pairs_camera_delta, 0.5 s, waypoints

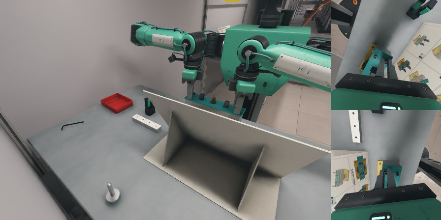R 107 -66 680, 3 83 55, 38 -52 76, 9. L 262 -3 578, 3 83 55, -29 54 -79, 9. Base. Camera 474, -2 -83 -55

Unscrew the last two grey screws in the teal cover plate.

R: position x=+0 y=+0 z=+0 rotation rx=-0.4 ry=-14.9 rz=-9.9 grip=-9 | L: position x=+0 y=+0 z=+0 rotation rx=-0.7 ry=-14.8 rz=-9.4 grip=-9 | base forward=+0 left=+0 turn_left=+0.0
